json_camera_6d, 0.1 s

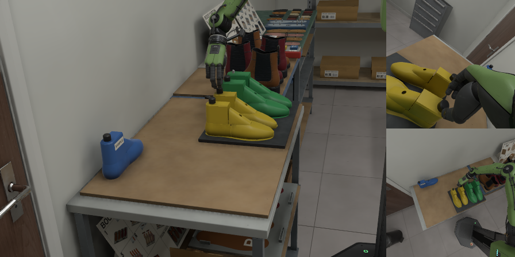R 93 -163 1741, 6 91 41, -30 41 -86, 29, tips 15 25 124, 24 69 126, 6 69 125, -10 41 66. Base. Camera 746, -7 -91 -41
{"arm": {"position": [0.093, -0.163, 1.741], "rotation": [0.951, 0.070, -0.302, -0.303, 0.407, -0.862], "gripper": 0.029, "thumb": [0.015, 0.025, 0.124], "index": [0.024, 0.069, 0.126], "middle": [0.006, 0.069, 0.125], "ring": [-0.010, 0.041, 0.066]}, "base": [0.000, 0.000, 0.000]}

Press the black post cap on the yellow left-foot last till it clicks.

{"arm": {"position": [0.093, -0.163, 1.742], "rotation": [0.951, 0.071, -0.302, -0.304, 0.408, -0.861], "gripper": 0.030, "thumb": [0.015, 0.024, 0.124], "index": [0.024, 0.069, 0.126], "middle": [0.006, 0.069, 0.125], "ring": [-0.010, 0.041, 0.066]}, "base": [0.000, 0.000, 0.000]}
